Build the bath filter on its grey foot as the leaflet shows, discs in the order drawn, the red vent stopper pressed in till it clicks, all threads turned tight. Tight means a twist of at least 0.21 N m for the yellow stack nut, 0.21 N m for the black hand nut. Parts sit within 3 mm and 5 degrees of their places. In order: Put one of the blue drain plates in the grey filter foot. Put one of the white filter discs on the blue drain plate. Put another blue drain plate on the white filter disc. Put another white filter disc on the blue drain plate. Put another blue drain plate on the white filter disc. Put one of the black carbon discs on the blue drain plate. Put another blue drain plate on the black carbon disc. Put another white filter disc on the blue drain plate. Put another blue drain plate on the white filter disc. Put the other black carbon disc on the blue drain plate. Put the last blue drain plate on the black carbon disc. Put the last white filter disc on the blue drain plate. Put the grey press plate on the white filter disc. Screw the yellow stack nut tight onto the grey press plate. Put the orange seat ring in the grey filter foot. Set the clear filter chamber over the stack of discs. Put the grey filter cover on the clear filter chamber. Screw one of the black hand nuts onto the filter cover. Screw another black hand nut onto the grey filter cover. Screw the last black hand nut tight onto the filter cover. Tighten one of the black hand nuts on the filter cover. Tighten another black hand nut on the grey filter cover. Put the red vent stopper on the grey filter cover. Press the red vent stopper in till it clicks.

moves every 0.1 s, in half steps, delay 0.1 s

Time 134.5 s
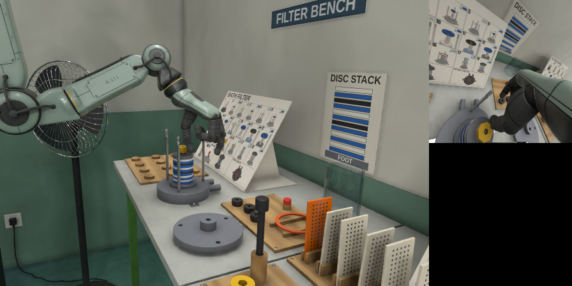C513 R491550464499600500599501484033t519522648i519596650m508552589r486548579e385522433

R470502528t501493501
R485502537t503492501
R502500540t507494501
R521498539t511499501
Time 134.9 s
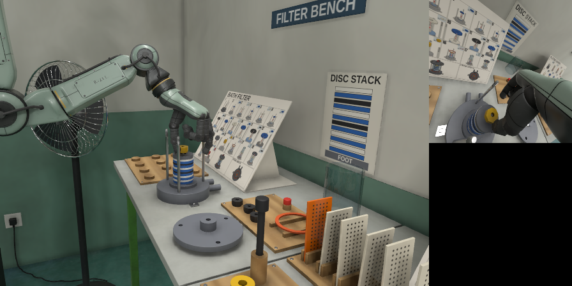C513 R485550469500600500599500484042t511513648i519596650m508552589r486548579e384522433

R537498526t511504501
R547500508t508509500
R542500480t503511500
R528498458t500511500
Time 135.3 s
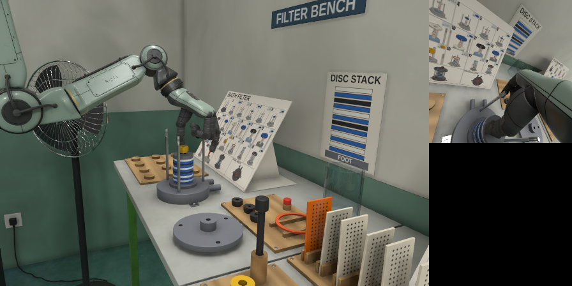C513 R493550473499600500599501484043t525511649i519596650m508552589r486548579e390521436

R500498452t498506500
R472500460t495502500
R457500481t495498500
R454502504t494493500
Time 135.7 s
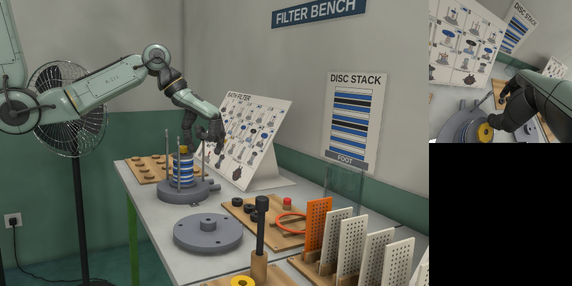C513 R491550464500600501599500484028t524527648i519596650m508552589r486548579e385522433

R466504527t497488500
R482504540t501485501
R502502545t507486501
R520500542t512493501
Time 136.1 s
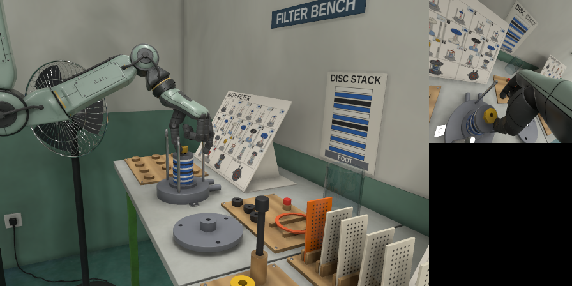C513 R485550469500600500599500485041t510514648i519596650m508552589r486548579e384522433

R537498526t512501501
R546498507t508507501
R542498480t504510501
R526498459t501511500
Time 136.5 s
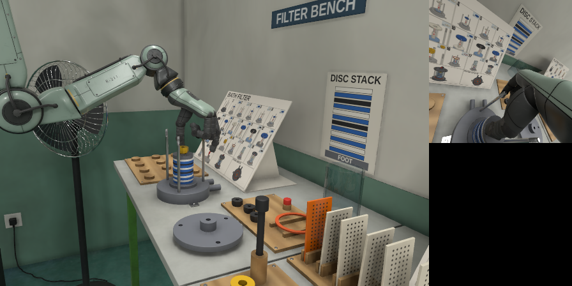C513 R493550473499600500599501484047t525508649i519596650m508552589r486548579e391521436

R498500453t498507500
R474500459t495503500
R458502478t493498500
R453504502t492492501
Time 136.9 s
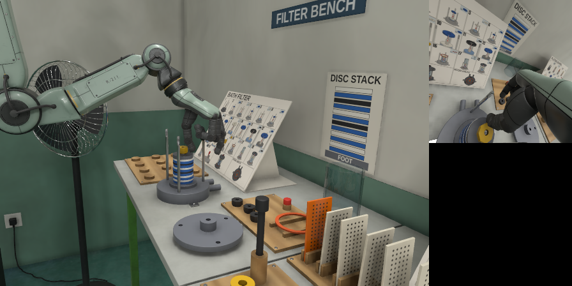C513 R492549464500600501599500483029t526526648i519596650m508552589r486548579e386522433

R463504526t494487501
R480504541t499483501
R500502546t505485501
R518500542t510492501
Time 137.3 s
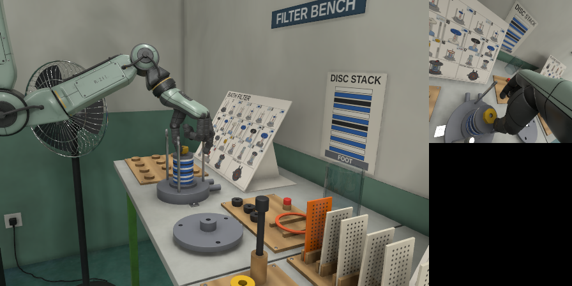C513 R485550469500600500599500484041t509513648i519596650m508552589r486548579e384522433

R537500526t511500501
R546500507t509506501
R542498480t505510500
R528498458t501512500
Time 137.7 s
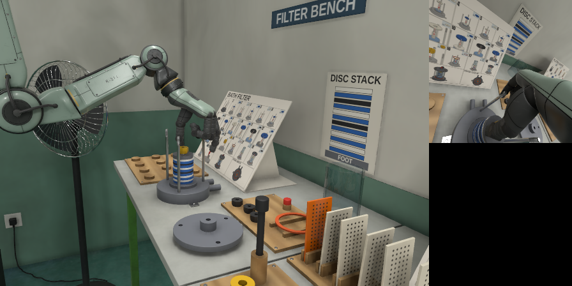C513 R493550473499600500599501484049t524506649i519596650m508552589r486548579e391521436

R500498452t497511500
R473500457t493505500
R458502478t492499500
R453504502t492494500
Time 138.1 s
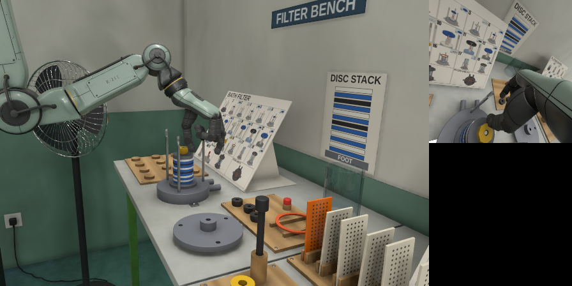C513 R492550464500600501599500483029t525526648i519596650m508552589r486548579e385522433

R465504526t495489501
R479502537t500486501
R482502536t505487501
R480500526t510493501
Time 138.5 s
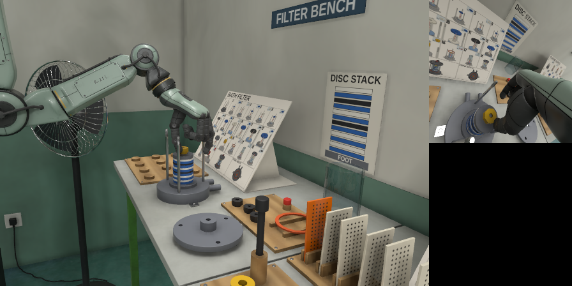C513 R485550469500600500599500484040t510515648i519596650m508552589r486548579e382522432

R488500512t509498501
Rt504503501
Rt501505500
R500500500
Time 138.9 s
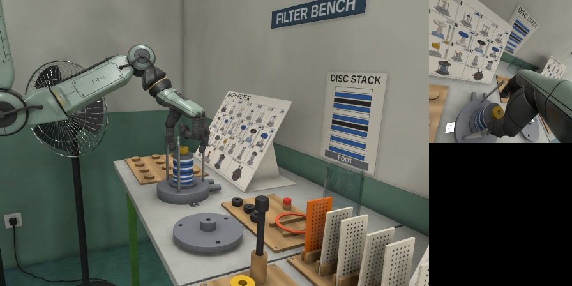C513 R483550471500600500599500484042t521513649i519596650m508552589r486548579e382522432

R503500501
R511500495t499501500
R518500492
R522500506
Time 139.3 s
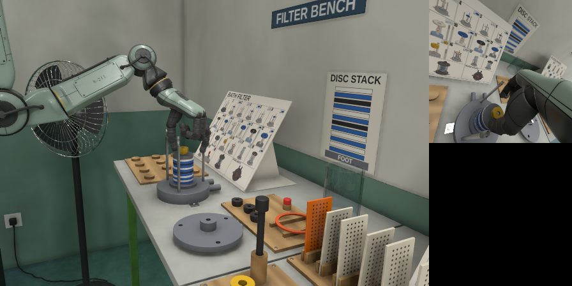C513 R484550470500600500599500484040t520514649i519596650m508552589r486548579e383522432

R526498521
R536500519t500508500
R546500507t501511500
R543500480t499513500
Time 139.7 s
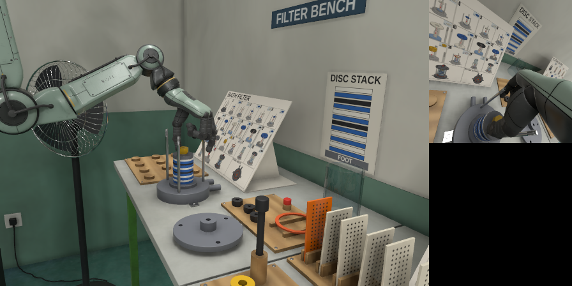C513 R490550474499600500599501484046t522509649i519596650m508552589r486548579e390521436

R528498458t497512499
R497498451t495506499
R472498460t499499500
R460500482t500495501
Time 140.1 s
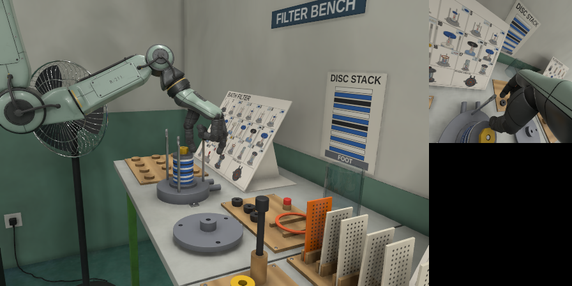C513 R493550465499600501599501484032t519522648i519596650m508552589r486548579e387522434

R458500509
R470502528t501494501
R486502539t504493500
R503500542t509494500
